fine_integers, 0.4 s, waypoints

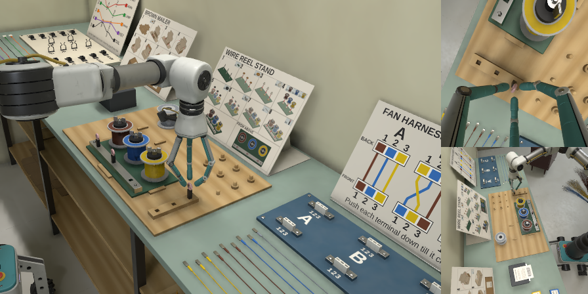R 642 -407 78, 0 0 -100, 97 23 0, 23, tips 0 -18 200, 16 9 199, -16 9 199. Base. Camera 295 -1312 747, 37 78 -50, 91 -40 5
64220,-40656,7822,19520,24610,-35,2348,0,-1808,19951,1573,873,19910,-1599,899,19915,0,0,0

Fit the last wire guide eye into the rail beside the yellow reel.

64209,-40601,6185,19509,24594,-15,1289,0,-1122,19951,1173,673,19910,-1199,699,19915,3,-9,1
